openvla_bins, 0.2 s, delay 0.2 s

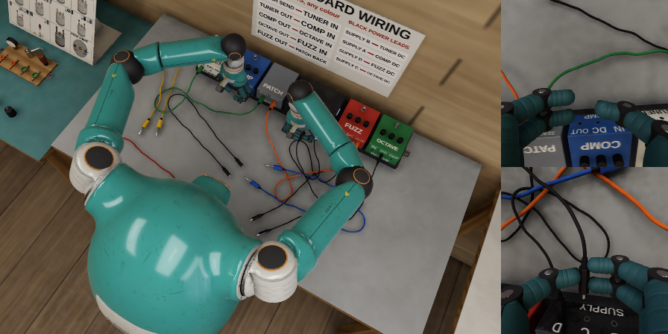R 167 -95 1368, 12 48 87, -89 -34 31, 6, tips 0 -12 129, 12 11 130, -12 10 130. L -56 -239 1363, -4 40 92, -80 -56 20, 20, tips 0 19 130, 12 -18 131, -12 -18 131. Base. Camera 2087, 4 -40 -91

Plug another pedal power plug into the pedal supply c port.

128 128 129 128 128 128 0 128 127 128 128 128 128 128 128 128 128 128 128 128 128 128 40 128 128 128 128 128 128 128 128 128 128 128 128
